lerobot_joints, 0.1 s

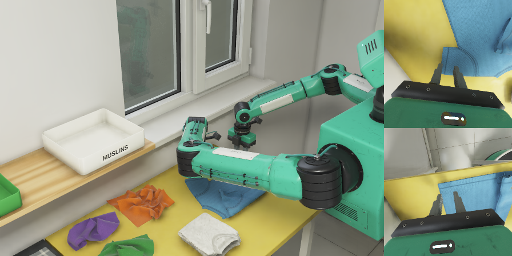R joints 86 23 -111 74 93 -67 -45, 678 -137 825, 0 0 -100, -99 -11 0, 28. L joints 78 13 -95 59 83 -77 -69, 720 77 825, 0 1 -100, -90 44 1, 28. Torso joints 649. Base. Camera -435 1129 1907, 65 -58 -49, -67 -75 0
{"right_j1.pos": 86.5, "right_j2.pos": 23.2, "right_j3.pos": -111.3, "right_j4.pos": 74.3, "right_j5.pos": 93.0, "right_j6.pos": -67.4, "right_j7.pos": -44.9, "right_grip.pos": 25, "left_j1.pos": 77.7, "left_j2.pos": 13.4, "left_j3.pos": -95.3, "left_j4.pos": 58.9, "left_j5.pos": 83.2, "left_j6.pos": -77.3, "left_j7.pos": -69.1, "left_grip.pos": 26, "t1.pos": 649.0, "forward.pos": 0.0, "left.pos": 0.0, "turn_left.pos": 0.0}

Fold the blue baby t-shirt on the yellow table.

{"right_j1.pos": 86.5, "right_j2.pos": 23.2, "right_j3.pos": -111.3, "right_j4.pos": 74.4, "right_j5.pos": 93.0, "right_j6.pos": -67.3, "right_j7.pos": -44.9, "right_grip.pos": 25, "left_j1.pos": 77.7, "left_j2.pos": 13.4, "left_j3.pos": -95.3, "left_j4.pos": 59.0, "left_j5.pos": 83.0, "left_j6.pos": -77.1, "left_j7.pos": -68.9, "left_grip.pos": 26, "t1.pos": 649.0, "forward.pos": 0.0, "left.pos": 0.0, "turn_left.pos": 0.0}
